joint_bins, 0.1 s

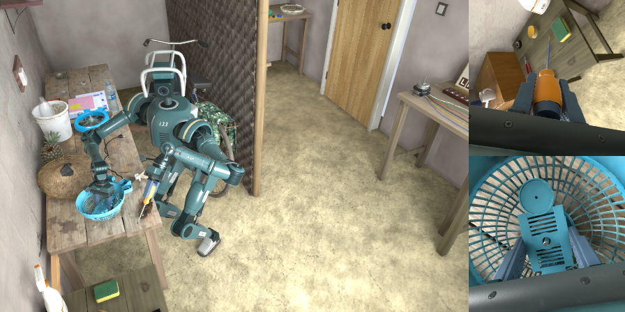R joints 70 19 -79 92 60 -85 -131, 501 -15 58, 24 10 -97, 36 -93 0, 58. L joints 76 76 -47 132 66 -92 149, 446 332 308, 71 12 -69, -68 -14 -72, 30. Torso joints 259. Base. Camera 1021 1305 1349, -59 -52 -62, -65 76 -1

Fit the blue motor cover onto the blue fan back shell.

128 128 128 128 128 128 128 121 128 128 128 128 128 128 128 0 128 128 128 128
